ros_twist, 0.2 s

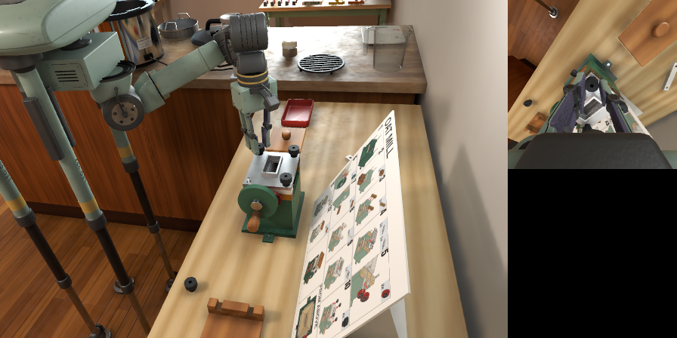R 632 -178 169, 0 0 -100, 81 58 0, 23. Base. Camera 750 -908 645, -15 79 -60, 99 12 -9

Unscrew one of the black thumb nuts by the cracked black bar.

twist: {linear: {x: 0.000, y: 0.000, z: 0.000}, angular: {x: 0.01, y: -0.01, z: 2.10}}
gripper: {position: 0.014}
cmd_vel: {linear: {x: 0.000, y: 0.000}, angular: {z: 0.00}}
